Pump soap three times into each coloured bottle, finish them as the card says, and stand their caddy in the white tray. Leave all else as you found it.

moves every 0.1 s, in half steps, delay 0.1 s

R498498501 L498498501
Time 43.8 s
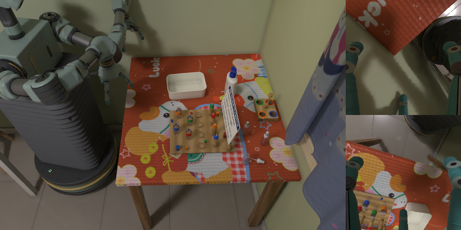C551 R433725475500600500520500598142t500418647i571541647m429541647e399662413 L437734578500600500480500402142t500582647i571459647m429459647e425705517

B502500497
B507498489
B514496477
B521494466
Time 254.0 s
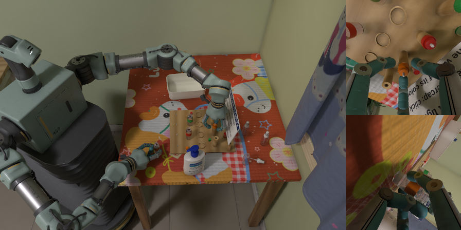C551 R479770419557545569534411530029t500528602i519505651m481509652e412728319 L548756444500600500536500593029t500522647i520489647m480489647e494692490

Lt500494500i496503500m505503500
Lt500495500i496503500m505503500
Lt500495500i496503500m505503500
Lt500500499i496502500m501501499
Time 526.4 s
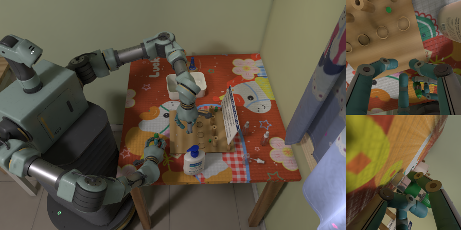C551 R481771432509540591506408540027t500529603i518507652m483504650e436703339 L517746434500600500528500404023t500520646i517490646m483491646e492684500

L575516500501368498500
L571528499499368498500
L565540499499368498500
L559550501500372500500
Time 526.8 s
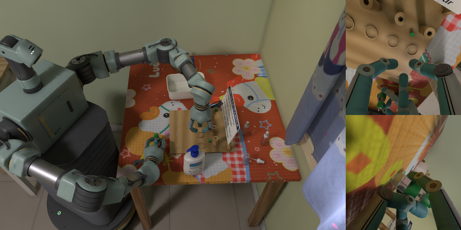C551 R481771432509540591506408540027t500529603i518507652m483504650e436703339 L531749434500600500587500451023t500520646i517490646m483491646e494688494

L551556501500378500500
L538556501500404500500
L523550499499440498500
L510534499501472498500
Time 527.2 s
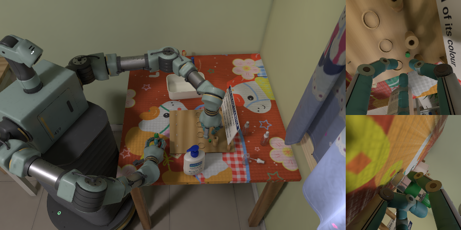C551 R481771432509540591506408540027t500529603i518507652m483504650e436703339 L541759434499600500597501524023t500520646i517490646m483491646e495697487

hold
L499504498
hold
hold
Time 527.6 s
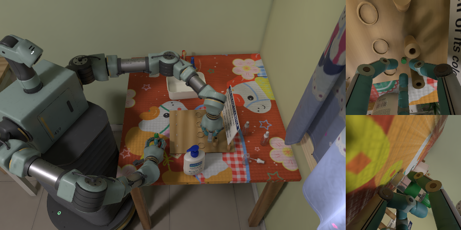C551 R481771432509540591506408540027t500529603i518507652m483504651e436703339 L542763434500600500595500532023t500520646i517490646m483491646e495699487

hold
L498514499498500501500
L498532499
L498540499
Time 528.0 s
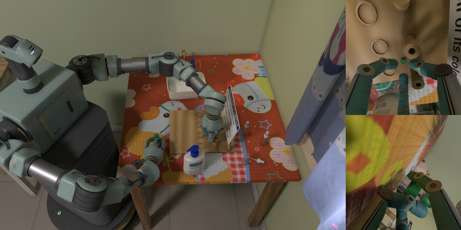C551 R481771432509540591506408540027t500529603i518507652m483504651e436703339 L543763434500600500595500532023t500520646i517490646m483491646e495699487

L498536499
L498522499499500498500
hold
hold
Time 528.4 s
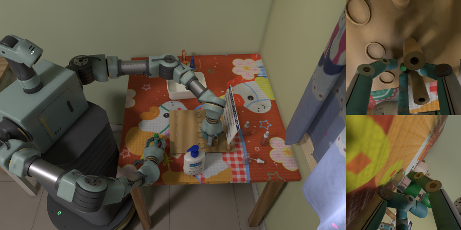C551 R481771432509540591506408540027t500529603i518507652m483504651e436703339 L543770434500600500595500532023t500520646i517490646m483491646e495703486

hold
Lt500496500i497502500m504502500
Li496502500
Lt500496500m504502500
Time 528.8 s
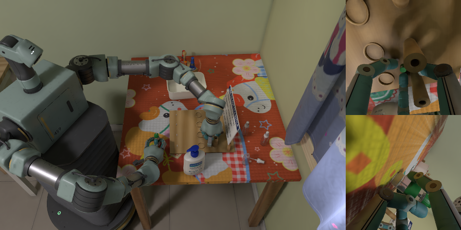C551 R481771432509540591506408540027t500529603i518507652m483504651e436703339 L543770434500600499595500532022t500519646i517491646m483491646e495703486

Lt500496500i496502500m505502500
Lt500496500i496502500m504502500
Lt500496500i496502500m504502500
Lt500496500i496502500m505503500
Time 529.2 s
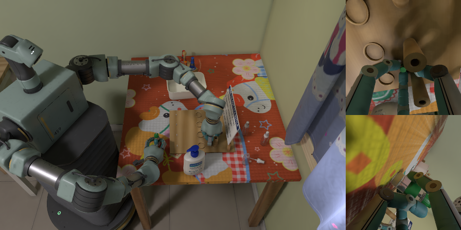C551 R481771432509540591506408540027t500529603i518507652m483504651e436703339 L543770434500600499595500532012t500514646i512493646m488493647e495703486

Lt500499500i498501499m503502499
Lt500496498i494504496m507504496
Lt500493495i490506493m510506493
Lt500492495i489506493m511506493
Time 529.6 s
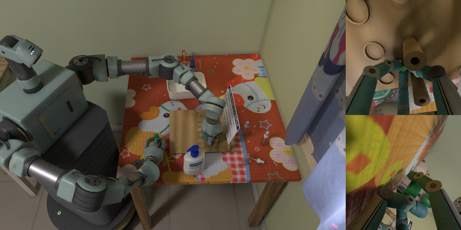C551 R481771432509540591506408540027t500529603i518507652m483505651e436703339 L543770434500600499595500532008t500513647i511494646m490494647e495703486

Lm510505494
hold
Li490505495
hold
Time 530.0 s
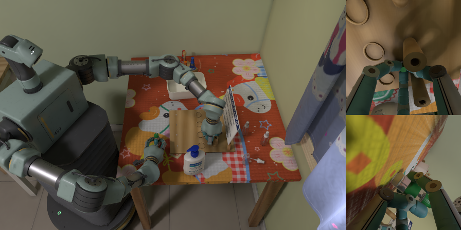C551 R481771432509540591506408540027t500529603i518507652m483504651e436703339 L543771434500600500595500532007t500512646i510494646m490495646e495703486

hold
L498494499
L498476499
L498452499
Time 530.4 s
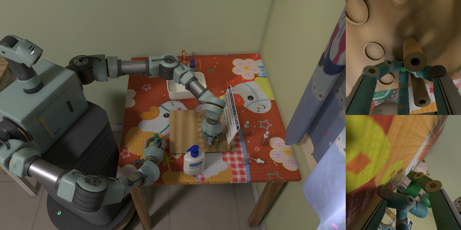C551 R481771432509540591506408540027t500529603i518507652m483504651e436703339 L543770434500600500595500532007t500512646i511494646m491495646e495703486

L496430499
L494418500
L477418501
L454424499
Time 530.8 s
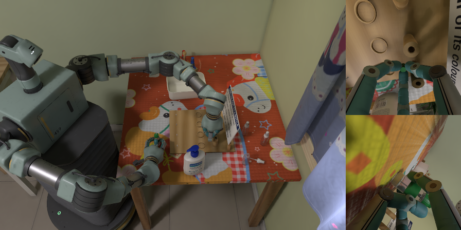C551 R481771432509540591506408540027t500529603i518507652m483504651e436703339 L543761434500600499595500532007t500512646i511494646m491495646e495698487

L412438499
L377452500
L349464500
L339470499
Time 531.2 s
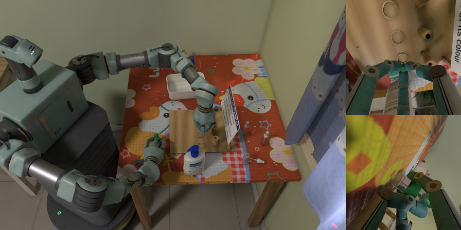C551 R481771432509540591506408540027t500529603i518507652m483504651e436703339 L528750434501600499595499532007t500512646i511494646m491495646e493692497

L334474498
L334478498
L339484499
L351492499
